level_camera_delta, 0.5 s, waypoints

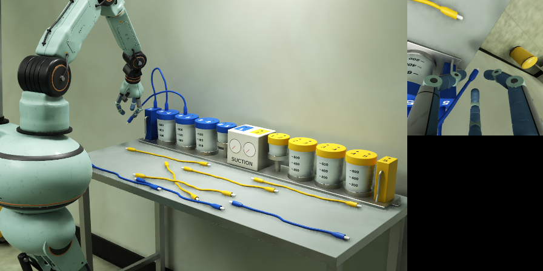R -299 533 2271, -14 92 36, -72 -34 60, 39, tips 0 -27 147, 23 14 147, -24 14 147. Base. Camera 676, 0 27 96, 100 0 0

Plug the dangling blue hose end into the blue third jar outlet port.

R503531523500500500501t500501499i500500500m500500500 B500500500
